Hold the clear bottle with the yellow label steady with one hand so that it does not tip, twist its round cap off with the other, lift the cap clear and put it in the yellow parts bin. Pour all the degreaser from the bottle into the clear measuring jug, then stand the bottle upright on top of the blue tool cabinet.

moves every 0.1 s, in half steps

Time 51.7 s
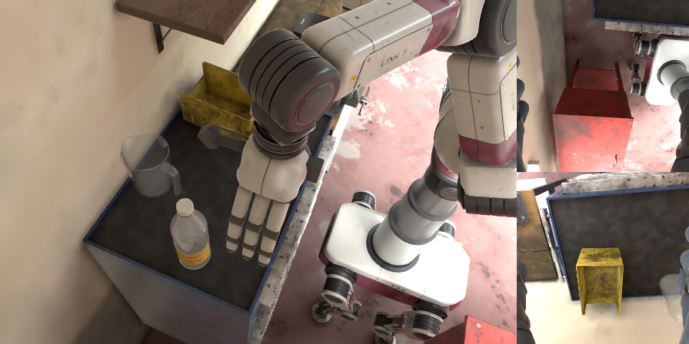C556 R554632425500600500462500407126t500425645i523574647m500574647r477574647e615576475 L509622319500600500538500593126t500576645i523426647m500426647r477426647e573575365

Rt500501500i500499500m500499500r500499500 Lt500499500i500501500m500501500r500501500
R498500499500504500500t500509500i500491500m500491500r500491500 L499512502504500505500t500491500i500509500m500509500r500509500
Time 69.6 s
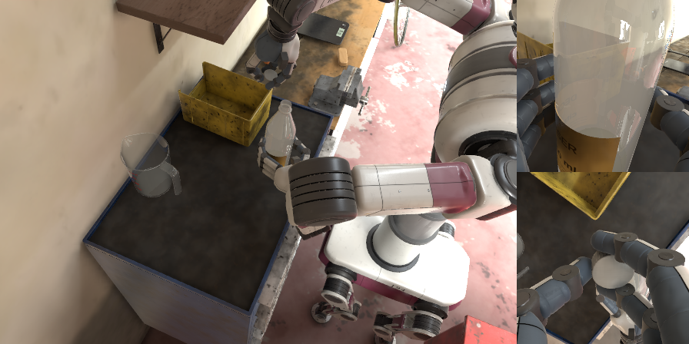C556 R511663430486597519597509521026t500485643i523500645m500529646r477500645e578619469 L522707412470500595595500530068t500543645i523459646m500458647r477457647e530632331

R468544549507534517500
R463562552506534519500
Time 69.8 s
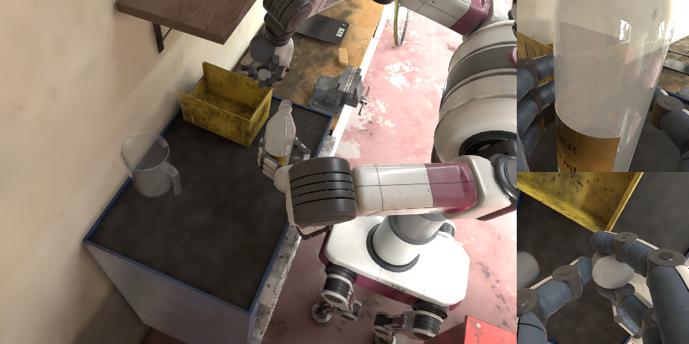C556 R507669435483596523598515509026t500485643i523500645m500529646r477500645e578622471 L522707412470500595595500530068t500543645i523459646m500458647r477457647e530632331

R461570558508534520500
R463574557508532520500t500517492i500499500m500470489r500501500e495534521
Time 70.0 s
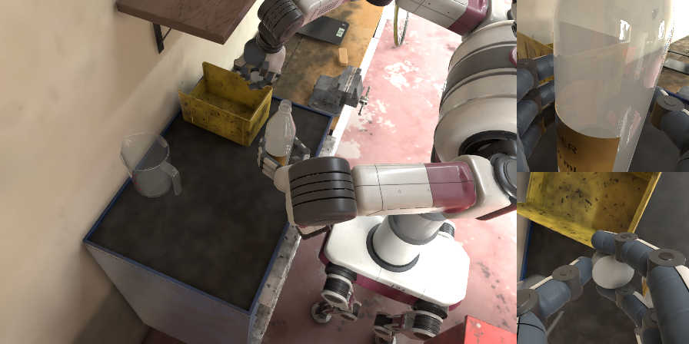C556 R503676441479594528597523497026t500484643i523501645m500529646r477500645e577625474 L522707412470500595595500530068t500543645i523459646m500458647r477457647e530632331

R461574558505532521500t500520490i500498499m500469488r500499500e492540519
R460576557505532521500t500523488i500496498m500467487r500498499e494546515
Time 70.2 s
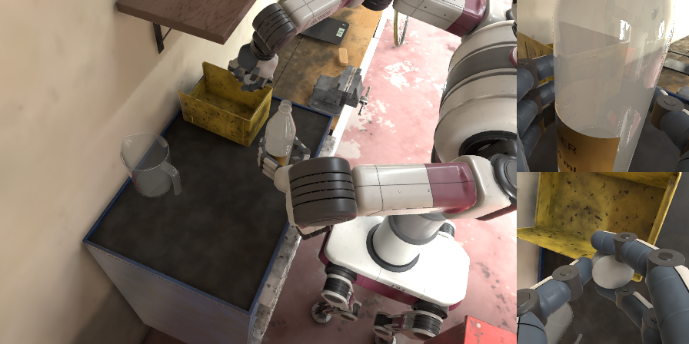C556 R498684447476592532594530486026t500485643i523500645m500529646r477499645e577629475 L522707412470500595595500530068t500543645i523459646m500458647r477457647e530632331

R460576557507532522500t500524487i500495498m500466486r500498499
R462580554506530519500t500524487m500465486r500498499
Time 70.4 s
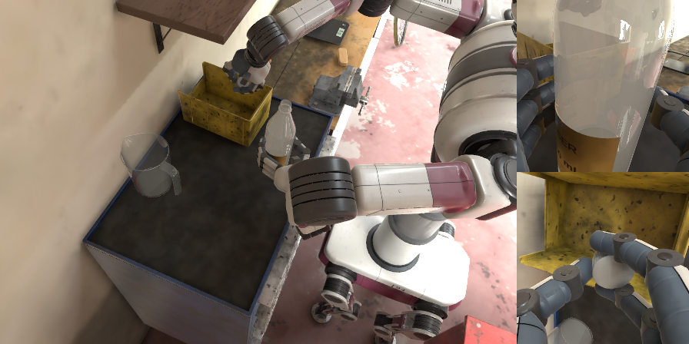C556 R495691452474590536591535478026t500485643i523499645m500529646r477499645e576634476 L522707412470500595595500530068t500543645i523459646m500458647r477457647e530632331

R464586551505526518500
R471594545504520512500e491562491
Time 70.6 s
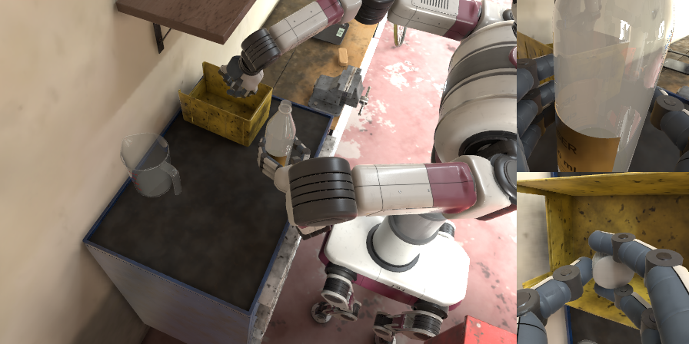C556 R490702459472587541585542469026t500485643i523498645m500529646r477498644e575639475 L522707412469500595595500531068t500543645i523459646m500458647r477457647e530632331

R476600537503510507500e494568491
R482600526502504504500e498562486
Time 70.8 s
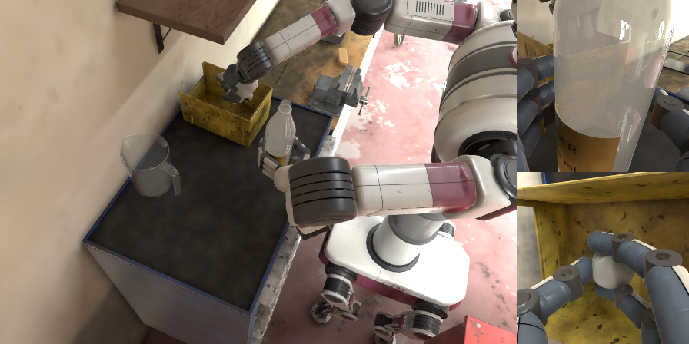C556 R488710462472586542583544466026t500485642i523498645m500529646r477498644e574646474 L522707412470500595595500530068t500543645i523459646m500458647r477457647e530632331

R486590520i500499500m500464485r500500501e497558483
R490570515t500513495m500481495r500500501
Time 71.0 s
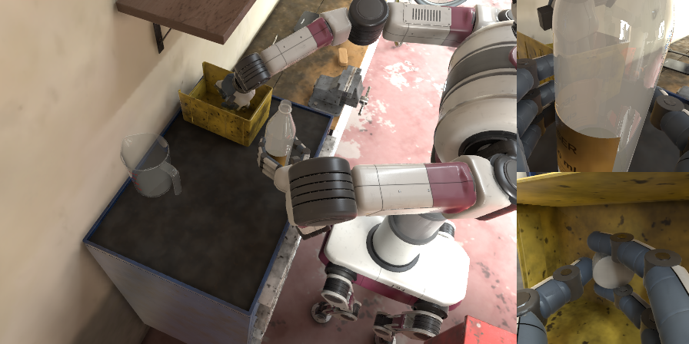C556 R487720464472586543583545466026t500485642i523497644m500529646r477498644e574652472 L522707412469500595595500531068t500543645i523459646m500458647r477457647e530632331

R493546510t500499500i500501500m500499500r500500499
R497524505t500498500i500502500m500501500r500501499
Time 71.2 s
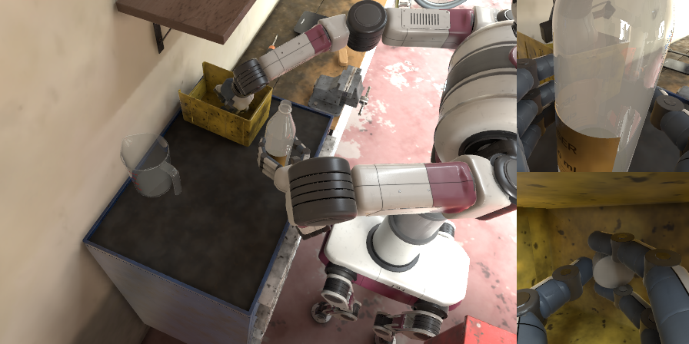C556 R486726466472586543583545466028t500484643i523498645m500531647r477498644e574656470 L522707412470500595595500530068t500543645i523459646m500458647r477457647e530632331

Rt500497500i500503500m500502500r500503500
R501502498t500497500i500504500m500503500r500505500
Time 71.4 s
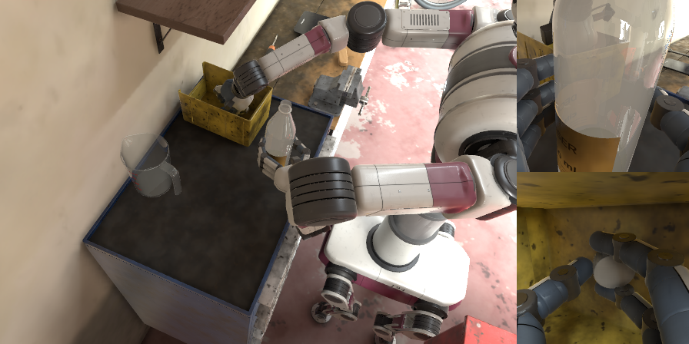C556 R486726466471586543583545466031t500483643i523499645m500532647r477499644e574657470 L522707412470500595595500530068t500543645i523459646m500458647r477457647e530632331

Rt500491501i500513501m500507500r500513501
R500500500t500486501i500530501m500513499r500530501
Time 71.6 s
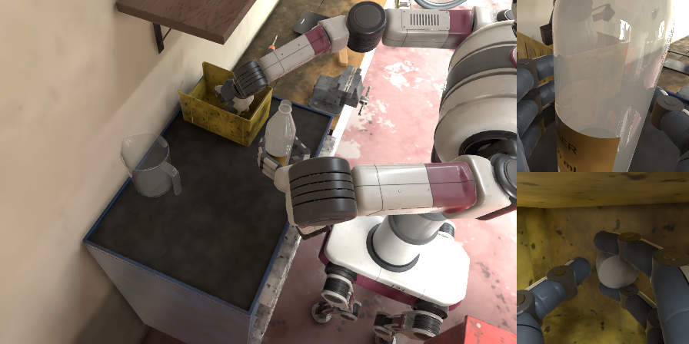C556 R486726466471586543583545466040t500479643i523505645m500537647r477505644e574657470 L522707412470500595595500530068t500543645i523459646m500458647r477457647e530632331

Rt500489501i500531500m500512499r500532501
Rt500493501i500528499m500508499r500531500
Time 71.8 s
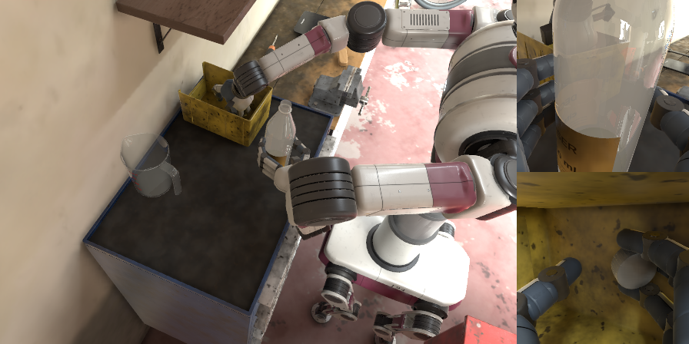C556 R486726466471586543583545466059t500472644i523524645m500549646r477524645e574657470 L522707412470500595595500530068t500543645i523459646m500458647r477457647e530632331

Rt500497501i500523499r500524499 L497496500501500498500
Ri500517500m500496500r500517500 L488484499503500492500
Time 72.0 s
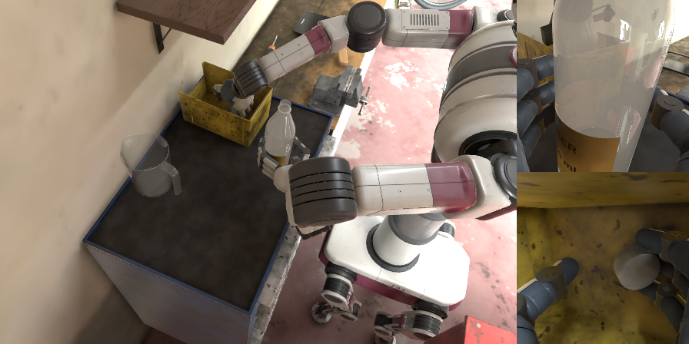C556 R486726466471586543583545466062t500470644i523537644m500550646r477538645e574657470 L522706412470500595595499530068t500543645i523459646m500458647r477457647e530632331

Ri500505501m500494501r500505501 L478470499507500483500
Ri500492502m500492501r500492502 L467458499508500474500
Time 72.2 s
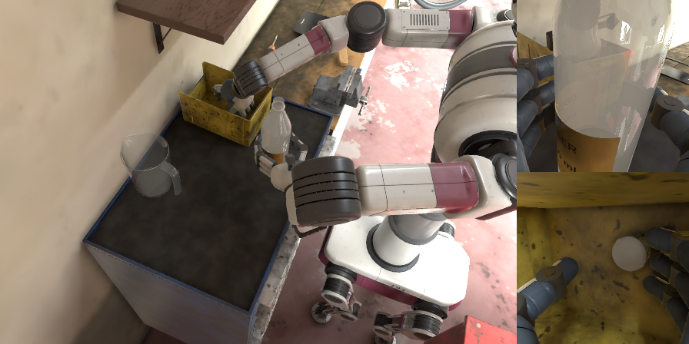C556 R486726466471586543583545466059t500470645i523541645m500546646r477542645e574657470 L519702412470500595595491530068t500543645i523459646m500458647r477457647e531629329

Ri500488502m500491501r500487502 L460448498510500468500
Ri500490501m500491500 L455442498510500465500
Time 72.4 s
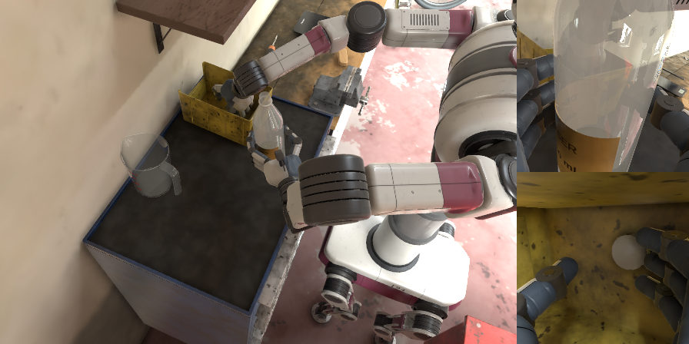C556 R486726466471586543583545466054t500470645i523533646m500541647r477533646e574657470 L514697412470500595593478529068t500543645i523459646m500458647r477457647e533624327

R501496498m500492499 L455442498510500465500e523450482
R503476495m500492500 L457442499511500466500e521454488
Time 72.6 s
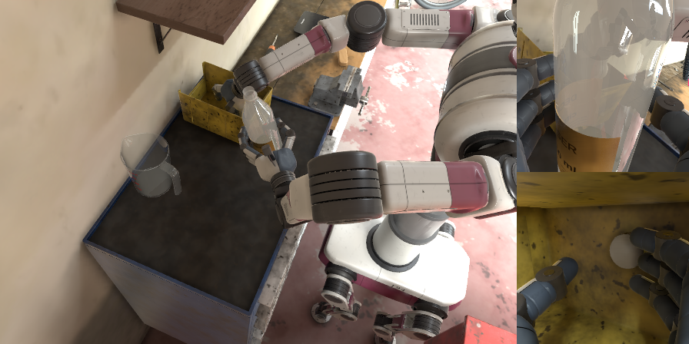C556 R486726465471586543583545466049t500470645i523530646m500536646r477530647e574656470 L510691411470500595589465528068t500543645i523459646m500458647r477457647e535619325

R506452492m500493500 L457446499511498466500
R509426487i500499500m500494500 L457454499511498464500
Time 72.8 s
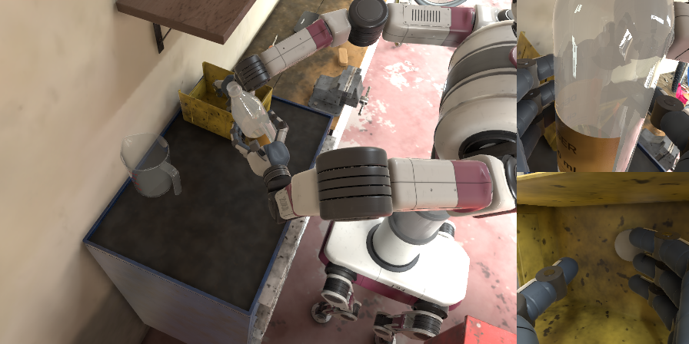C556 R486721465471586543583545467046t500470645i523530646m500533647r477530647e574653472 L506686411470500595586456527068t500543645i523459646m500458647r477457647e537615324

R513410482m500496500e505448521 L458464497513500465500
R514402480 L458476497513500465500
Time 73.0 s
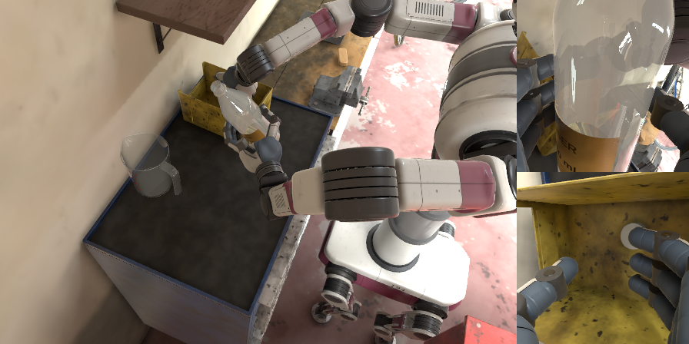C556 R488712463471585543583545467043t500470645i523529646m500530647r477529647e574647474 L502682411470500595579444525068t500543645i523459646m500458647r477457647e538613323

R518406478 L458488497510498465500
R531410477 L460500498510498465500
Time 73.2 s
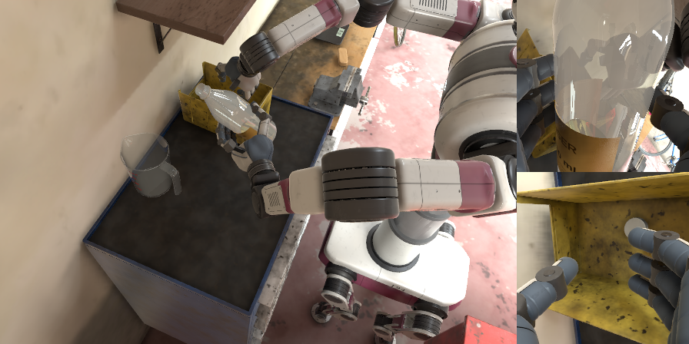C556 R489702461471585543583545467042t500470645i523529646m500529647r477529647e575641475 L497681411470500595571434523068t500543645i523459646m500458647r477457647e539613322

R544416475e514442525 L462510498513500465500
R557424474e517450531 L464522499513500465500
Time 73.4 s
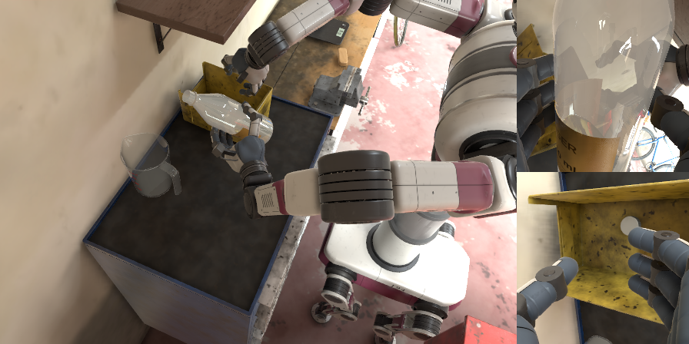C556 R494693458471585543583545467042t500470645i523529646m500529647r477529647e576634478 L493682411470500595562424520068t500543645i523459646m500458647r477457647e538615323

R562432475 L464530499511500464500
R554446479 L464534499510498465500
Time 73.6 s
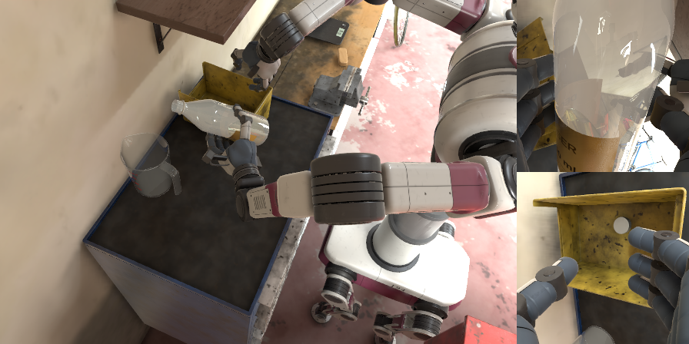C556 R500685455470585543583545467042t500470645i523529646m500529647r477529647e578629482 L489685411470500595552416516068t500543645i523459646m500458647r477457647e536618324

R541462483 L465536497510498465500
R521480491 L465536497513500465500
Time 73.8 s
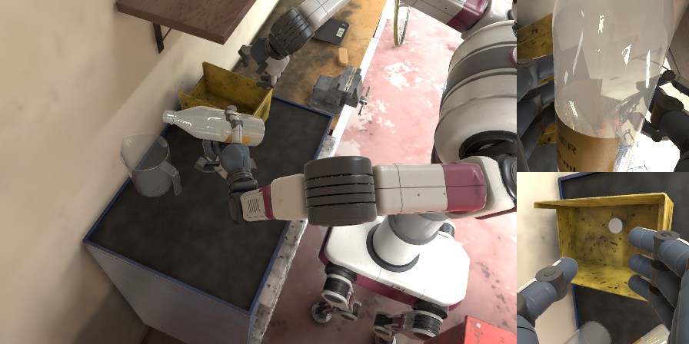C556 R506680453471585543583545467042t500470645i523529646m500529647r477529647e580625483 L485690410470500595538408512068t500543645i523459646m500458647r477457647e534622325

L465534497511500466500
L470530498508500471500
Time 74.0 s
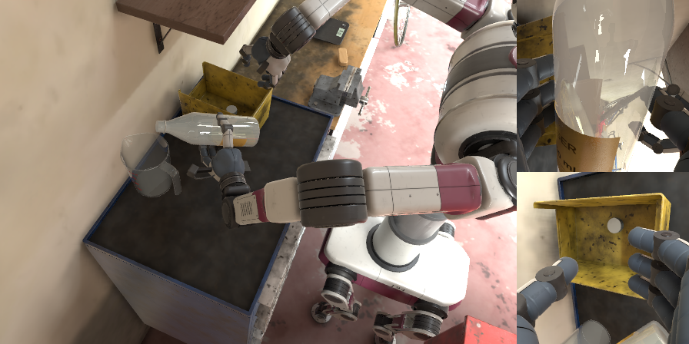C556 R506680453471585543583545467042t500470645i523529646m500529647r477529647e580624483 L482693410470499595529405509068t500543645i523459646m500458647r477457647e532626327

L480520501505498479500
L490510500502498490500
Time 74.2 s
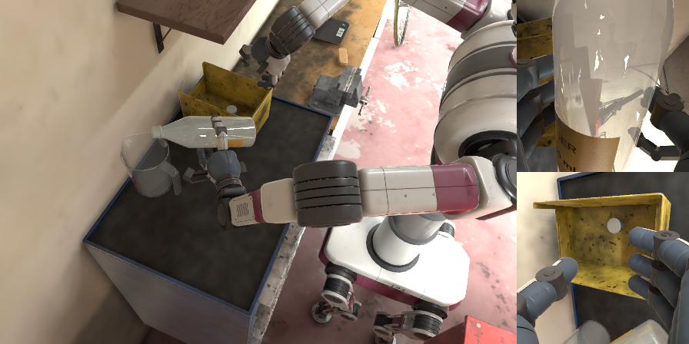C556 R506680453471586543583545466042t500470645i523529646m500529647r477529647e580625483 L479695410470500595521402507068t500543645i523459646m500458647r477457647e531629328

hold
hold
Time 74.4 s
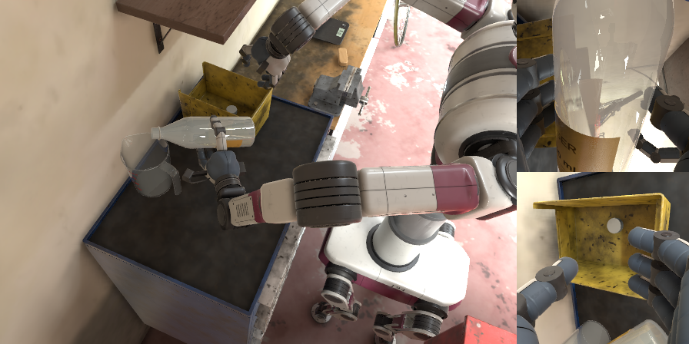C556 R506680453471586543583545466042t500470645i523529646m500529647r477529647e580625483 L479696410469500595520402506068t500543645i523459646m500458647r477457647e531629328

hold
L497492505502500490500
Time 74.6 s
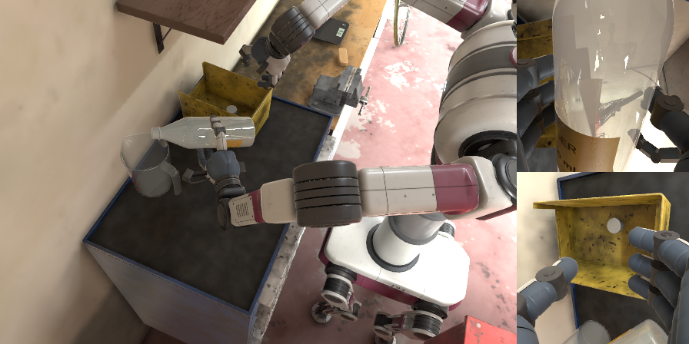C556 R506680453471586543583545466042t500470645i523529646m500529647r477529647e580625483 L479696410469500595520402506068t500543645i523459646m500458647r477457647e531629328

L496484509507500480500e501488508
L497478508510500472500e503484507
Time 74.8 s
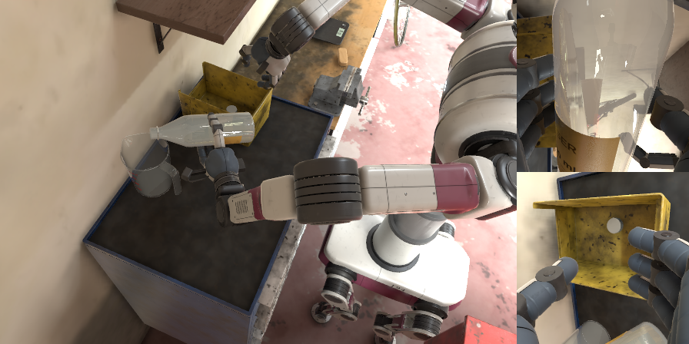C556 R506680453471586543583545466042t500470645i523529646m500529647r477529647e580625483 L478694411469500595511401503068t500543645i523459646m500458647r477457647e531628329

L498476503509500470500
L499478502507500476500
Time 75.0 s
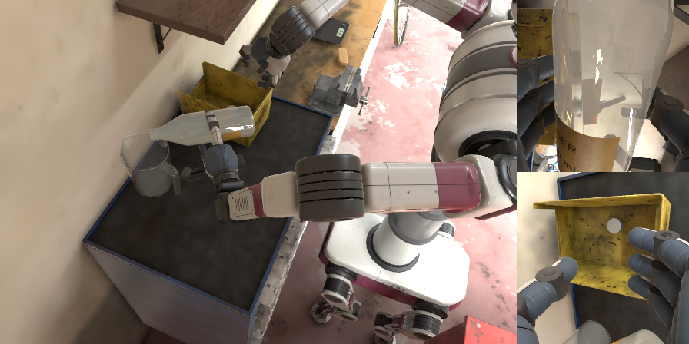C556 R506680453471586543583545466042t500470645i523529646m500529647r477529647e580625483 L478691411469500595500400500068t500543645i523459646m500458647r477457647e532626329

L498482499504500483500
L498486499505500486500t500480497i500509499m500511499
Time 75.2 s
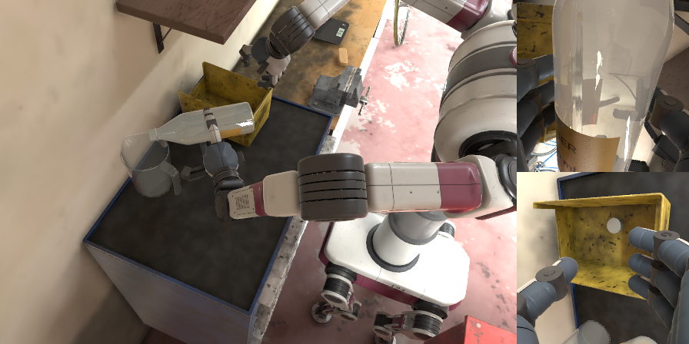C556 R506680453471586543583545466042t500470645i523529646m500529647r477529647e580625483 L478689411469500595495400499068t500543645i523459646m500458647r477457647e532625328

L498488499505500486500
L497486500505500486500
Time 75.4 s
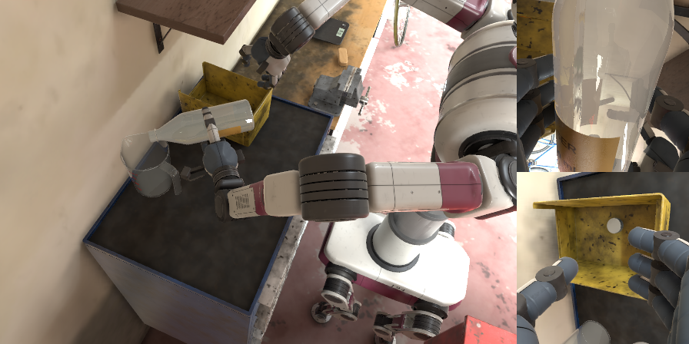C556 R506680453471586543583545466042t500470645i523529646m500529647r477529647e580625483 L477688411469500595490401497068t500543645i523459646m500458647r477457647e533624328

L496486499504500488500
L497486498504500488500
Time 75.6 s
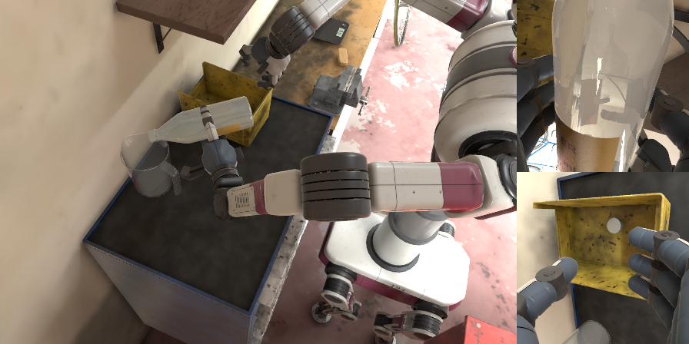C556 R506680453471586543583545466042t500470645i523529646m500529647r477529647e580625483 L477687411469500595486401496068t500543645i523459646m500458647r477457647e533623328

L495486497505500486500
L494486498505500486500
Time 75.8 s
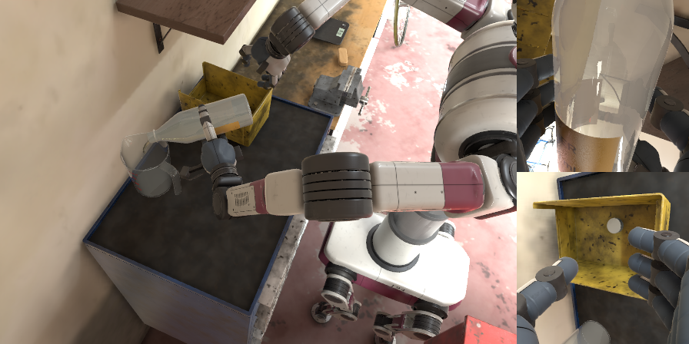C556 R506680453471586543583545466042t500470645i523529646m500529647r477529647e580625483 L477686411469500595480402494068t500543645i523459646m500458647r477457647e533622327

L494486498504500488500
L494486498504500488500
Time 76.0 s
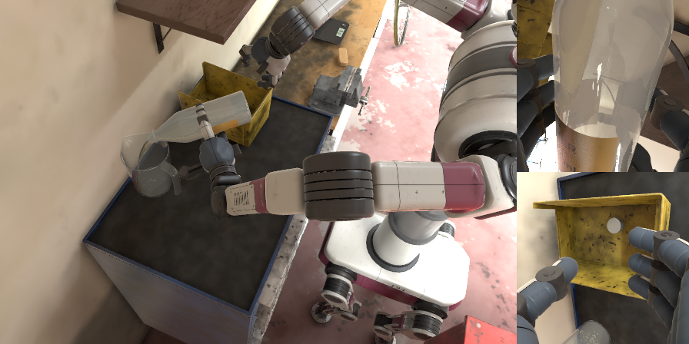C556 R506680453471586543583545466042t500470645i523529646m500529647r477529647e580625483 L476685411469500595476403493068t500543645i523459646m500458647r477457647e534622327

L494486498505500489500
L492486497505500489500
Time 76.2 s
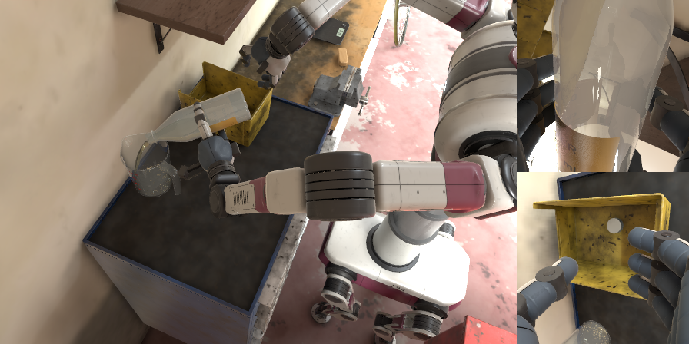C556 R506680453471586543583545466042t500470645i523529646m500529647r477529647e580625483 L475683411469500595471405491068t500543645i523459646m500458647r477457647e534621327

L492486497504500488500
L492486497504500488500
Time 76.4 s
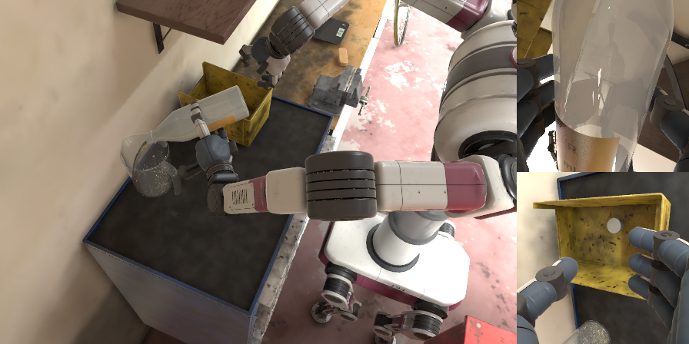C556 R506680453471586543583545466042t500470645i523529646m500529647r477529647e580625483 L474681410469500595467406489068t500543645i523459646m500458647r477457647e534620327

L491486499504500488500
L490486498505500486500
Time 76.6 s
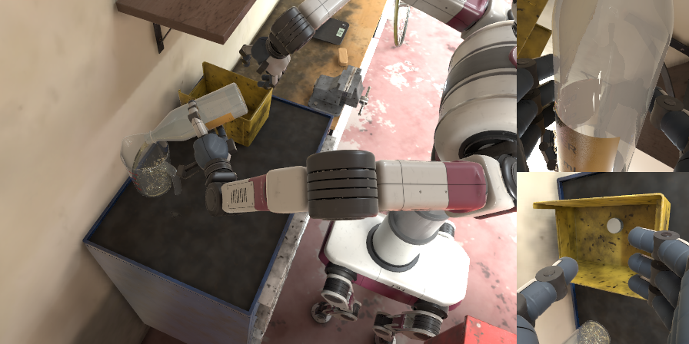C556 R506680453471586543583545466042t500470645i523529646m500529647r477529647e580625483 L473680410469500595462408488068t500543645i523459646m500458647r477457647e534620326

L490486498505500486500
L491488496504500488500
